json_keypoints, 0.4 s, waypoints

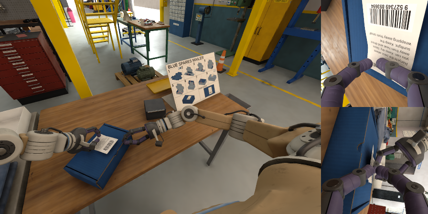R 433 -81 110, 18 96 -19, 6 18 98, 1, tips 0 -9 146, 0 9 146. L 525 23 96, 45 -47 -76, -53 55 -65, 4, tips 0 10 145, 0 -10 146. Base. Head -31 41. Camera 90 -46 578, 64 -39 -66, -51 -86 0
{"right": {"points": [411.2, -197.0, 133.0, 432.6, -83.2, 99.5, 433.9, -79.3, 120.2], "thumb": [0.0, -8.6, 145.7], "index": [0.0, 9.1, 146.2]}, "left": {"points": [471.4, 79.0, 187.3, 518.8, 29.2, 88.2, 531.5, 15.9, 104.0], "thumb": [0.0, 10.4, 145.3], "index": [0.0, -10.4, 146.3]}, "base": [0.0, 0.0, 0.000], "head": [-0.540, 0.720]}

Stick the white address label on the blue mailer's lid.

{"right": {"points": [421.1, -194.8, 79.2, 443.3, -80.6, 48.5, 444.0, -77.2, 68.2], "thumb": [0.0, 2.2, 142.0], "index": [0.0, -5.2, 140.5]}, "left": {"points": [455.6, 67.7, 180.1, 497.9, 23.7, 74.7, 520.2, 0.5, 101.7], "thumb": [0.0, 28.2, 150.5], "index": [0.0, -10.7, 146.1]}, "base": [0.0, 0.1, -0.001]}
